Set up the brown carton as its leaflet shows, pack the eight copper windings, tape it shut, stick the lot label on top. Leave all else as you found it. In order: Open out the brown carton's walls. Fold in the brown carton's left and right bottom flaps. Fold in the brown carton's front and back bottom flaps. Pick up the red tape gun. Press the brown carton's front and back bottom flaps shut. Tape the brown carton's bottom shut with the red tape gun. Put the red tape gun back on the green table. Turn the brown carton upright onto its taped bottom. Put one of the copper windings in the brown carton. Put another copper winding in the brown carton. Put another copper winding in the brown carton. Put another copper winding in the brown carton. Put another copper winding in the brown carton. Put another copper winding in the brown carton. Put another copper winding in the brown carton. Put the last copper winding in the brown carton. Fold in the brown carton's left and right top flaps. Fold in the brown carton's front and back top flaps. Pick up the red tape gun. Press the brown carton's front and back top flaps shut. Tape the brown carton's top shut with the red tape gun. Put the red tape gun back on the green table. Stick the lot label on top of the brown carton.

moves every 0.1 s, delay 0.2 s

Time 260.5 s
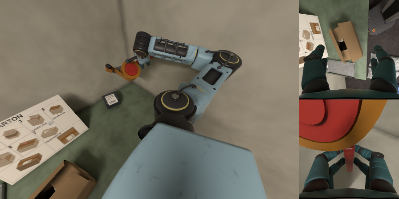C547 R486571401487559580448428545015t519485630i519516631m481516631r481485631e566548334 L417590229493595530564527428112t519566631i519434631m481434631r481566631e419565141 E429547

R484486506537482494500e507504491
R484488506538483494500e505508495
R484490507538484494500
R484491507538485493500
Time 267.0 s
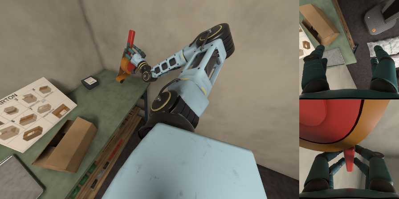C547 R469559409445463575438458434015t519485630i519516631m481516631r481485631e553531340 L417589229493595530564527428112t519566631i519434631m481434631r481566631e419565141 E429547

hold
hold
hold
hold
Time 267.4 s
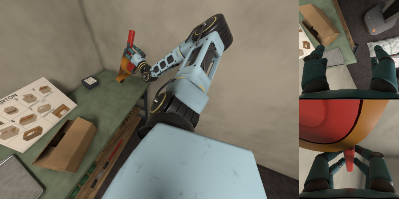C547 R469559409445463575438458434015t518485630i519516630m481516631r481485631e549526341 L417589229493595530564527428112t519566631i519434631m481434631r481566631e419565141 E429547

hold
E508499
E531497
E564495
E598492
E622489
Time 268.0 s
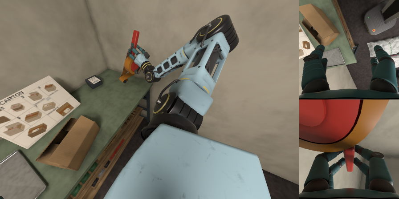C547 R480559410450463578434458438015t518485630i519516630m481516631r481485631e555526338 L417589234495595530560527425112t519566631i519434631m481434631r481566631e414565146 E433547

E630488
E622489
E596492
E561495
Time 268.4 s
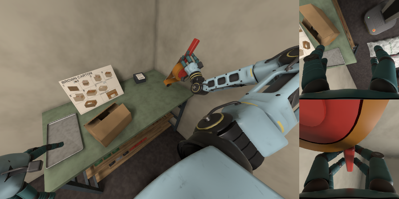C544 R577560394498463593411458482015t518485630i519516630m481516631r481485631e603527293 L431590277511595528512527404112t519566631i519434631m481434631r481566631e382566203 E464544

hold
hold
hold
hold
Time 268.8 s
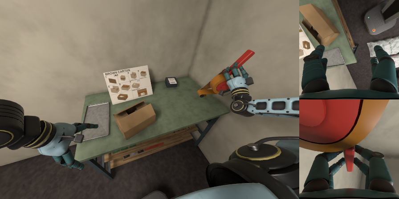C543 R609560374517463591409458500015t518485630i519516630m481516631r481485631e614527270 L442591290517595525492527404112t519566631i519434631m481434631r481566631e379566228 E476543

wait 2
R481505508500496500500 L502507514499496496500t500494500i500505500m500506500r500494500
R463512518500491500500 L505514531499491491500t500487500i500511500m500512500r500488500
R448519527500488501500 L507521545498488488500i500511500
R444521531500486501500 L507523550498487487500t500488500i500510500m500511500r500490500
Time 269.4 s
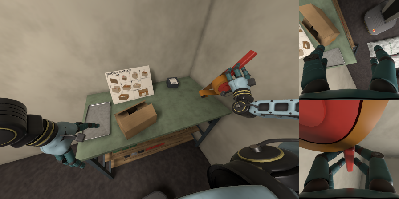C543 R607561375516463592409458499015t518484630i519516630m481516631r481485631e615530273 L443592293519595525494526404110t519563631i519437632m481437631r481563632e380568232 E477543

R443522531500486501500 L507523550498486487500t500490500i500510499m500511499r500490499
R444521529500486500500 L508522549499486487500t500495500i500510499r500491499
R444520527500486500500 L508522548499486487500t500496500i500503500m500504500r500496500
R443520527500486500500 L508522548499486487500i500504500m500503500r500496500
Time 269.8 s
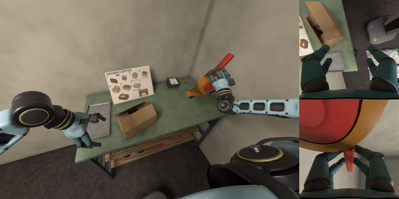C543 R589569385502464593411457485015t518484630i519516630m481516631r481485631e616543281 L446599309529593525512522403082t519548631i519449631m481451631r481550631e385573239 E477543

R443520528500485500500 L508522548499486487500t500495500i500506500m500507500r500494500
R443521530500485500500 L508522549499486487500t500499500i500503500m500502500r500498500
R444521530500486501500 L508523550499486487500t500495500i500506500m500507500r500493500
R443521529500486501500 L508523549499486487500t500501500i500499500m500498500r500501500
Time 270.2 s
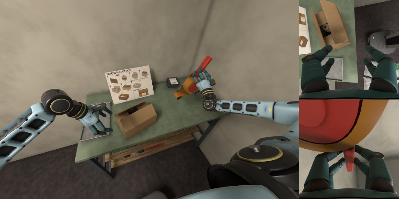C543 R570576395488463592415457471015t518484630i519516630m481516631r481485631e612558291 L449606326538588527530516406073t519544631i519455631m481456631r481544631e392578247 E477543

R443521528499486500500 L508522549499486487500
R443521528499486500500 L508522548499486487500r500503500
R443521529499486500500 L508522548499486487500
R446520528499487500500 L508521545499486488500t500501500
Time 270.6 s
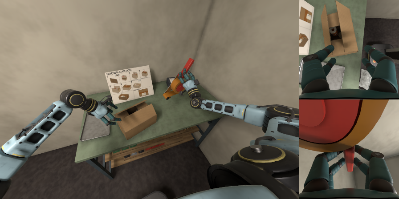C543 R551584406474463589421456458015t518484630i519516630m481516631r481485631e603574299 L452614343547583531546508411072t519544631i519456631m481456631r481543631e401582255 E477543

R461513519499490500500t501525487i499461473m499460471r499539472 L505515532500490492500
R478506509 L502508516501494496500
hold
hold
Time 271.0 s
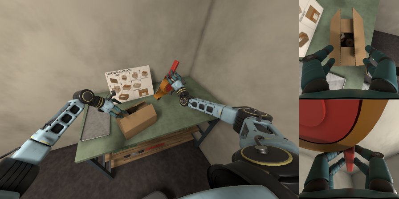C543 R535591414462463585427456448015t519484630i519516630m481516631r481485631e592582305 L455621357552577536557499418073t519545631i519456631m481455631r481545631e411583261 E477543

hold
hold
hold
hold
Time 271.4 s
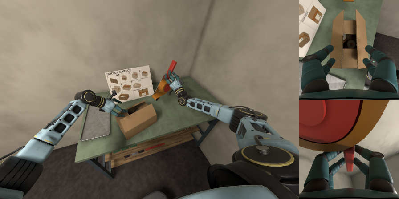C543 R534591415461463584428456447015t519484630i519516630m481516631r481485631e592582307 L455621358552577538558500419073t519545631i519456631m481455631r481545631e410584262 E477543

L498499499
L498499499
hold
R500498498
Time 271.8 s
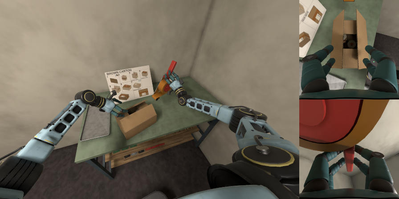C543 R534591415461464584428456447015t519484630i519516630m481516631r481485631e592582306 L454621358552577538559500419073t519545631i519456631m481455631r481545631e411583261 E477543

hold
hold
hold
R496521495 L502518499
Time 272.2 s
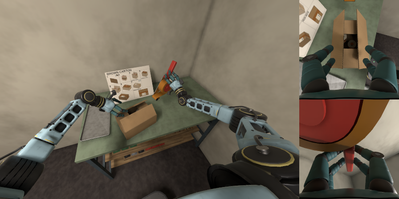C543 R534591415461464584428456447015t519484630i519516630m481516631r481485631e592582306 L454621358552577538559500419073t519545631i519456631m481455631r481545631e411583262 E477543

R493544493 L504538501
R490564491 L506554502e522513506
R489566492 L506556504e525510507
R490559492 L505549502
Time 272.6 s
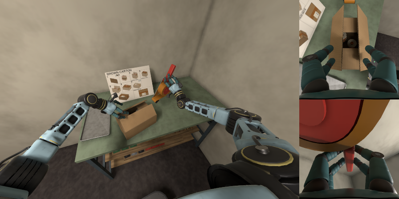C543 R533600414461463584428456447015t519484630i519516630m481516631r481485631e589585307 L455628359552577538558500419074t519545631i519456631m481455631r481545631e413585262 E477543

R491547491 L504539500
R490528491497501504500 L502526498
R488513491494501507500
R486503491492501510500
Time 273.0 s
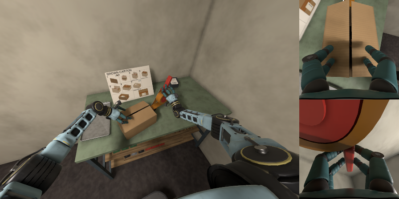C543 R530621411461463584428455447015t519484630i519515630m481516631r481485631e576595308 L457644361552576538558500419074t519545631i519456631m481455631r481544631e421588265 E477543

R487499491492500511500
R490496493 Lm500501501
R493491496i499465476m499461473r499540472 Lr500502501
R495486498498500503500i499468478m499463475r499541471
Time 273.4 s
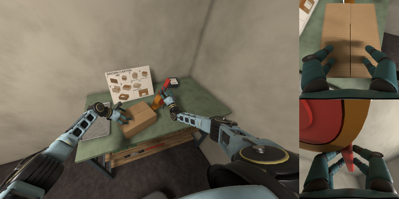C543 R526621409465466587433444452015t518480631i519511629m481515630r481484631e577597306 L457645361552577538558500419074t519545631i519456631m481455631r481544631e421588265 E477543

R497480498t501530486i499469480m499463476r499541471
R498477499
R498475499e514488502 Lm500500501r500502501
R498475499499499502500
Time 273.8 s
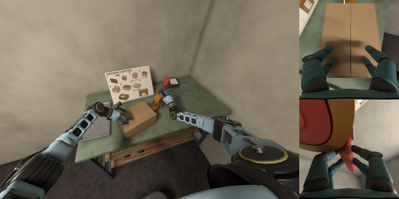C543 R526617409466466588433443453015t518480632i519511628m481514629r481483632e580595306 L457645361552577538559500419074t519545631i519456631m481455631r481544631e421588265 E477543

R497475498500499501500
R492478494503499496500t501531485i499469480m499464476r499542470
R486479490507499491500i499470481m499464476r499542470
R481481487510499486500 Lr500503500
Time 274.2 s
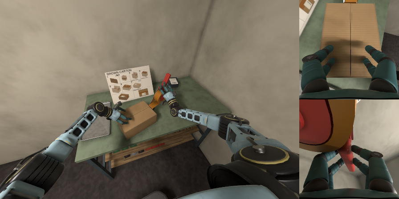C543 R525609409465466587432445452015t518480632i519511628m481514629r481483632e584591306 L457644361552577538559500419074t519545631i519456631m481455631r481544631e421588265 E477543

R480482486512499484500 Lm500499500
R478484485512500483500i499469480m499464477r499542470
R477486484513500483500t500530485i499468480m499464477r499542470
R475487483513500483500i499467479m499464477r499542470
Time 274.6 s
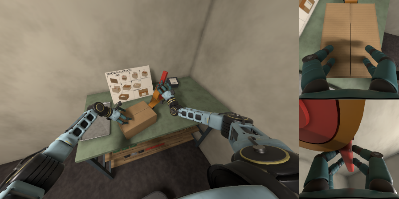C543 R520604405459462583425463446015t519481631i519512629m481514629r481483632e586590307 L457645361552577538559500419074t519545631i519456631m481455631r481544631e421588265 E477543

R474488482513499482500i499466478m499464476r499542469
R473489481513499482500 Lr500504501
R473491481513500482500i499465477m499463476r499542470
R472493480512500484500
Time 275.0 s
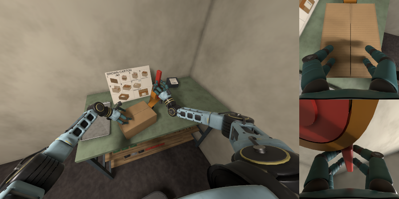C543 R511599398450459576419490442015t519483631i519514630m481515630r481484631e587589307 L457645361552577538559500419074t519545631i519456631m481455631r481544631e421588265 E477543

R470494479510500486500i499464477m499463476r499541470
R468496478507499489500
R467497477505499492500t500527486i499463476m499462475r499541470
R467498476504499495500 Lr500505500
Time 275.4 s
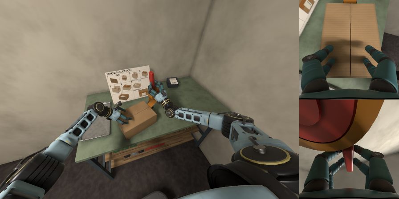C543 R501598392443460572419511442015t519483631i519515630m481515630r481484631e586590307 L457644361552577537558500419074t519545631i519456631m481455631r481544631e421588265 E477543

R466499475503500496500i499464477m499462475r499541470
R466500475503500497500i499466478m499462475r499541470 Lm500499500
R465501475502499497500
R466502477502499496500 Lm500499500
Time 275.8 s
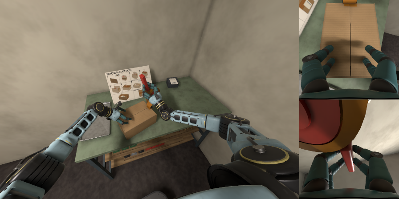C543 R490597384441460569420520443015t519482631i519513630m481515630r481484631e583593306 L457645361552577537558500419074t519545631i519456631m481455631r481544631e421588266 E477543

R469501478502499496500 Lr500506500
R478501484
hold
Ri499465477m499462475r499541470 Lr500506500
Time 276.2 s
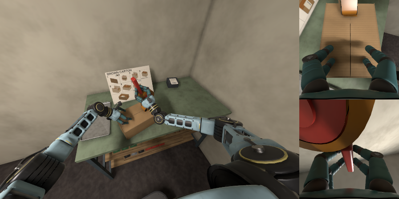C543 R480597376438460568422525443015t519482631i519514630m481515630r481484631e579596306 L457645361552577537558500419074t519545631i519456631m481455631r481544631e422588266 E477543

R499500499
Ri499465477m499462475r499541470 Lr500507499
Ri499465478m499462476r499541470
R498500499t500529485i499465478m499462476r499541470 L493494494501502502500t500488500i500512500m500512500r500490500
R496500498500500500500i499465478m499462476r499541470 L480474484503506505500r500488500
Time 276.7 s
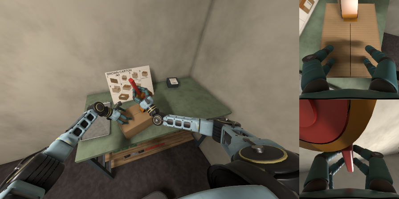C543 R479597376438460568422525443015t519482631i519514630m481515630r481484631e579596306 L457645361552577538558500419074t519545631i519456631m481455631r481544631e422588266 E477543

R494501496501500499500i499465477m499462475r499541469 L466454474505510508500t500488500i500512500m500512500
R493501493i499465477m499462475r499541469 L458441464507513510500t500488500i500512500m500512500r500488500
R492501492501500498500i499465477m499462475r499541469 L456441456507515512500t500488500i500512500m500512500r500488500e445483467
R493501493t501528485i499465477m499462475r499541469 L458445450507517513500t500488500i500512500m500512500r500488500e448480463
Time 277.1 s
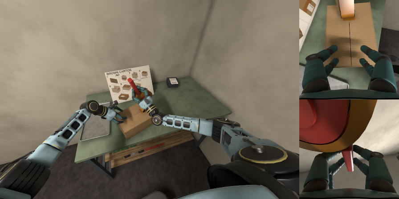C543 R478597375438461567422527443015t518482631i519514630m481516630r481484631e578597305 L448633354549579537551508414048t519531631i519468631m481467631r481533631e408587258 E477543

R494501494501500499500t501529485i499465478m499462476r499541470 L460452444508520515500t500487500i500513500m500512500r500488500
R494501494501500499500i499465478m499462476r499541470 L461458440509522517500t500492500i500512500m500513500r500488500
R494501494501500499500t500528486i499465478m499462476r499541470 L462462437509523518500t500494500i500506500m500506500r500495500
R493501493501500499500t500528485i499465477m499462475r499541469 L462464435509523518500t500497500i500505500m500506500r500495500
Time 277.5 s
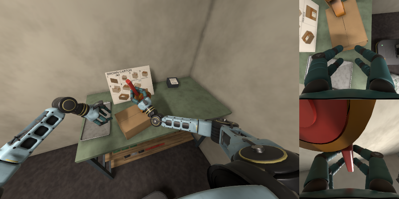C543 R476598373437461567423529444015t519483631i519514630m481516630r481484631e577597305 L435617337542583536530525408018t519516631i519482632m481481631r481520631e392581244 E477543

R494501494501500499500i499465477m499462475r499541469 L462464435509523518500t500497499i500504499m500504499r500497499
R494500494501500499500t500529485i499465478m499462476r499541470 L463465434509523518500t500493497i500511496m500510496r500490496
R488500490500500498500t500528485i499465477m499462475r499541469e492502501 L466468441508522518500t500499500i500501500m500501500r500497500
R476501482501500498500i499465477m499462475r499541469e484507500 L472472452507520517500
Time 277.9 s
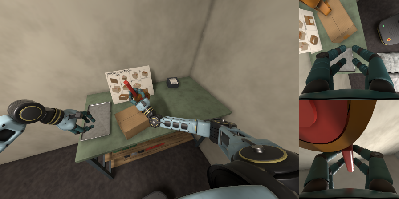C543 R474598371436461566423531444015t519483631i519514630m481516630r481484631e576598305 L422605316533587537499539408008t519512630i519488631m481488631r481514630e381574225 E477543

R465501474501500498500i499465477m499462475r499541469e477512499 L477476463507519516500
R460501470501500498500i499465478m499462476r499541470e472515497 L479478470507519515500
R458501469501500498500t501528486i499465478m499462476r499541470 L479479472507519515500
R458501469501500498500i499465478m499462476r499541470 L479478472507518514500
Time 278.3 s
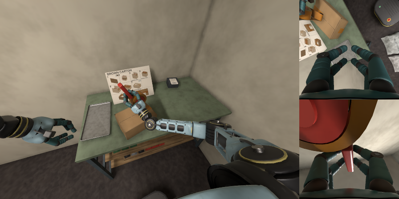C543 R465598366435462566424534445015t519483631i519514630m481516630r481484631e572600306 L414598303525589538475544414008t519512631i519488631m481488631r481513631e377568213 E477543

R458501468502500498500t501528485i499465477m499462475r499541469 L480478472508518515500
R459501468501500498500i499465477m499462475r499541469 L480478472508518514500
R459502468501500498500t500528485i499465477m499462476r499541469 L481479472508518515500
R459501469501500498500i499465477m499462476r499541469 L480479473507517515500
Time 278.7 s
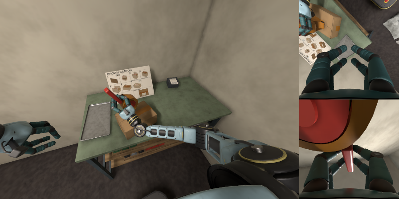C543 R449599354434462565425538446015t519483631i519514630m481516630r481484631e560606303 L406590293518589542447545428009t519513631i519488631m481487631r481513631e378559198 E477543

R460506471504500494500t500528486i499465477m499462476r499541469 L491482484507516514500
R463514473509500487500i499465478m499462476r499541470 L509487504507515512500
R466522475513500481500i499465477m499462475r499541469 L527492522506514511500
R469526477515499477500i499465478m499462476r499541470 L537496533506513511500
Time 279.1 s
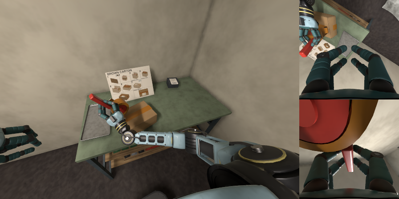C543 R437600346433463564427543448015t519483631i519514630m481516630r481485631e551609301 L401584287512588547430541442009t519513631i519488631m481487631r481513631e380552189 E477543

R469529478515499476500i499465478m499462476r499541470 L540496537506512511500
R470528477516500476500i499465478m499462476r499541470 L541496537506512510500e498522560
R469527475516500477500i499465478m499462476r499541470e477499494 L541495535506512510500
R469526474516500477500i499465478m499462476r499541470 L541495534506512510500
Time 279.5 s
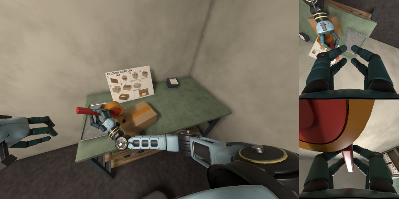C543 R424610336423472557444573460015t519483631i519514630m481516630r481485631e542609298 L414582299509586551416533458009t519513631i519487631m481487631r481513631e377562207 E477543

R474521478513499481500t500528485i499465477m499462476r499541470 L543499538506510509500
R484512486508499488500i499464476m499462475r499541469 L548507547
Ri499462475m499462475r499541469 L553515556502503502500
Rt500526486i499462475m499461475r499540470 L557518561
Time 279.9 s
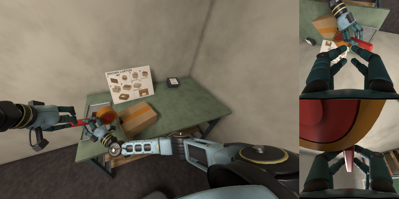C543 R415618329417481553463589474015t519484630i519516631m481516631r481485631e535609296 L427582313506583555408526470009t519513631i519487631m481487631r481513631e380567228 E477543

Ri499461474m499461474r499540470 L558520562
Ri499461474m499461474r499540470 L557520562
R502498499500500499500i499461474m499461474r499540470 L556522560
Ri499461474m499461474r499540470 L555526559
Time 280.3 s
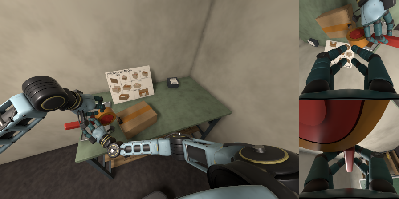C543 R414618328417482553464590474015t519485630i519516631m481516631r481485630e534609295 L443588331507584554408526471009t519513631i519487631m481487631r481513631e389570246 E477543

R501499499i499461474m499461474r499540470 L551536553
R501499499i499461474m499461474r499540470 L544550546
R501499499501500500500i499461474m499461474r499540470 L534564534
Ri499461474m499461474r499540470 L523575522
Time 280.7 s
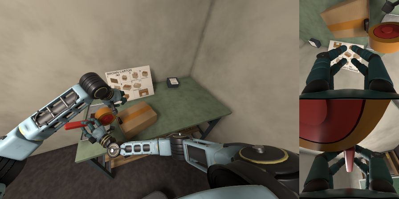C543 R414618328417483553465590474015t519485630i519516631m481516631r481485630e534609295 L462600353506584554408526471009t519513631i519487631m481487631r481513631e411572266 E477543

Rt500525487i499461474m499461474r499540470 L515581512e522529499
Ri499461474m499461474r499540470 L511584507e521529496
Ri499461474m499461474r499540470 L509580504
Ri499461474m499461474r499540470 L508572503
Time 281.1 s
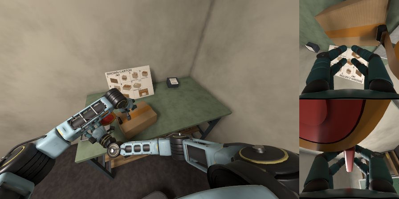C543 R414618328417482553464590474015t519485630i519516631m481516631r481485630e534609295 L469625360506583555408526471009t519513631i519487631m481487631r481513631e420581268 E477543

Ri499461474m499461475r499540471 L506554501
Ri499461474m499461475r499540471 L502531500
Ri499461474m499461474r499540471 L500513498
Ri499461474m499461474r499540471
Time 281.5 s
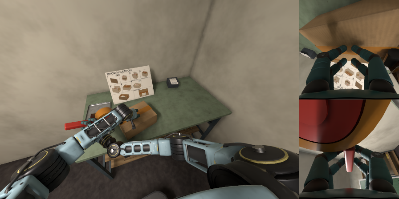C543 R414618328417482553464590474015t519485630i519516631m481516631r481485630e534609295 L471645361506583555408526472008t519512631i519487631m481487631r481513631e427588267 E477543

Ri499461474m499461474r499540471 Lt500503501
Ri499461474m499461474r499540471 Lt501504501
Ri499461474m499461474r499540471
Ri499461473m499461474r499540470 Lt501505502
R502499499i499461473m499461474r499540470 Lt502506502
Ri499461473m499461474r499540470 Lt502506503
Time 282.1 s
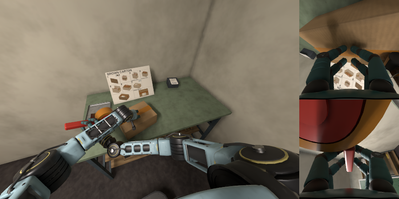C543 R414618329417482553464590474015t519485630i519516631m481516631r481485630e534609295 L471645361506583556408526472007t518510630i519487631m481487631r481513631e427588267 E477543

R502499500i499461473m499461474r499540471 Lt502506503
Ri499461473m499461474r499540471 Lt502507503
Ri499461473m499461474r499540471
Ri499461473m499461474r499540471
Ri499461473m499461474r499540471 Lt502508503
